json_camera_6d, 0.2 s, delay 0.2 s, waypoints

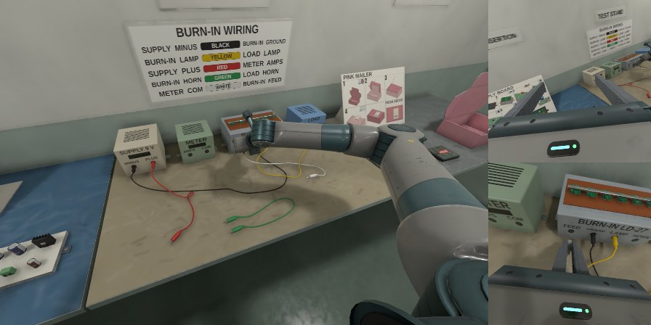R -5 -57 817, -24 11 96, 94 -22 26, 12. L -626 111 202, 4 -59 81, 99 12 4, 128. Base. Head -22 40. Camera 543, 0 -76 -65
{"right": {"position": [-0.005, -0.057, 0.817], "rotation": [-0.239, -0.970, 0.048, 0.941, -0.219, 0.259], "gripper": 0.012}, "left": {"position": [-0.626, 0.111, 0.202], "rotation": [0.118, -0.799, -0.590, 0.992, 0.117, 0.040], "gripper": 0.128}, "base": [0.000, 0.000, 0.000], "head": [-0.381, 0.701]}

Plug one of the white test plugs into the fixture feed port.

{"right": {"position": [-0.006, -0.059, 0.821], "rotation": [-0.239, -0.970, 0.047, 0.940, -0.219, 0.260], "gripper": 0.001}, "left": {"position": [-0.626, 0.110, 0.202], "rotation": [0.119, -0.798, -0.591, 0.992, 0.118, 0.041], "gripper": 0.128}, "base": [0.000, 0.000, 0.000], "head": [-0.380, 0.701]}
